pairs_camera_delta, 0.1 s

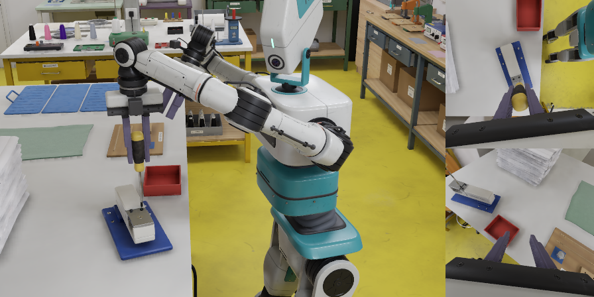R -176 -113 1773, -45 89 7, -53 -32 78, 55. L -205 20 1399, 1 92 40, 98 -9 19, 29. Base. Camera 791, -1 -92 -39

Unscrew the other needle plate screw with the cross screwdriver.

R: position x=+0 y=+0 z=+0 | L: rotation rx=+0.4 ry=+26.7 rz=+11.4 grip=-19 | base forward=+0 left=+0 turn_left=+0.0
